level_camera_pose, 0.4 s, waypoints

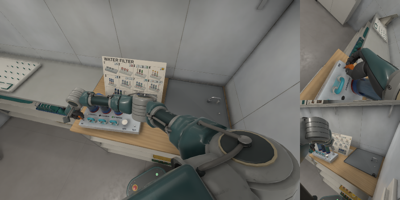R -418 645 313, 10 100 1, -99 10 13, 10, tips 14 35 123, 24 57 124, 6 64 125, -10 43 56, -22 42 51. Base. Head -27 56. Camera 738, 0 83 56, 100 0 0
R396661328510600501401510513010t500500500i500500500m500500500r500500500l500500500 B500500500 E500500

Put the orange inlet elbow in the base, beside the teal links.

R396661327517598505402516515000t501515495i499494498m499486493
